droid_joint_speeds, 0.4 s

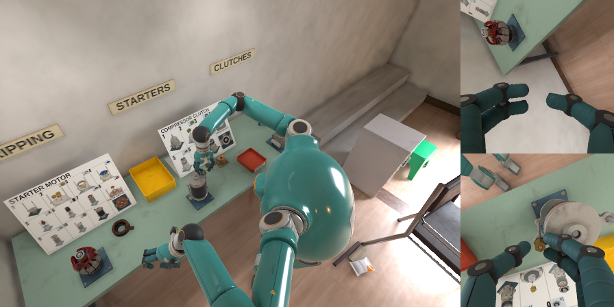R joints 108 46 -71 103 -82 92 -139, 443 -37 195, 0 0 -100, 76 65 0, 16, tips 0 -17 145, 12 16 146, -12 16 146. L joints 77 120 -57 138 -109 65 -107, 425 432 242, 54 27 -79, -76 -25 -60, 20, tips 0 19 130, 12 -18 131, -12 -18 131. Torso joints 440. Base. Camera 100 606 1087, 22 -65 -73, -95 -32 0

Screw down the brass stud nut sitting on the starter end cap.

[-0.01, 0.00, 0.00, 0.00, -0.01, 0.00, -0.08, 0.97, 0.000, 0.017, 0.001, 0.000, -0.015, 0.000, 0.000, -0.016, 0.000, 0.00, 0.00, 0.00, 0.00, 0.00, 0.00, 0.00, 0.84, 0.000, 0.000, 0.000, 0.000, 0.000, 0.000, 0.000, 0.000, 0.000, 0.000, 0.000, 0.000, 0.000]
